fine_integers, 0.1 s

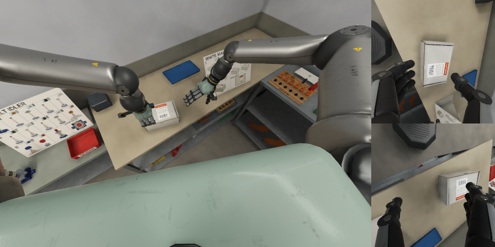R 551 -166 191, -5 43 -90, -12 90 43, 126, tips 0 -75 145, 23 74 147, 0 74 146, -23 74 147. L 491 119 232, 37 4 -93, 92 12 38, 75, tips 0 47 145, 23 -46 147, 0 -46 147, -23 -46 146. Base. Head -11 62. Camera 120 -13 770, 46 -9 -88, -18 -98 0
55108,-16595,19064,1952,-30332,-6838,12610,0,-7535,14485,2303,7407,14681,0,7419,14622,-2303,7421,14684,49096,11930,23234,18819,21455,4136,7481,0,4692,14483,2303,-4590,14663,0,-4560,14667,-2303,-4566,14638,0,0,0,-1855,10804

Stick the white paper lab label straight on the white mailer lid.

done
